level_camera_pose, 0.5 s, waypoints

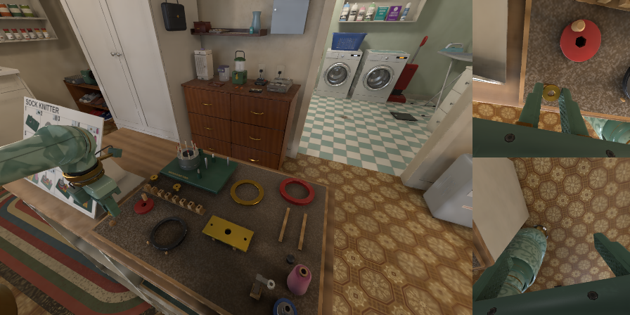R 447 236 23, 0 100 -1, 91 0 -41, 110. L -340 403 300, 0 100 0, 88 0 -47, 23. Base. Camera 469, 0 60 80, 100 0 0
R612559256500600499591500459110 L415601325500600500588500453023 B500500500

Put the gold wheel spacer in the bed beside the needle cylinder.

L439592347500600500553500415000
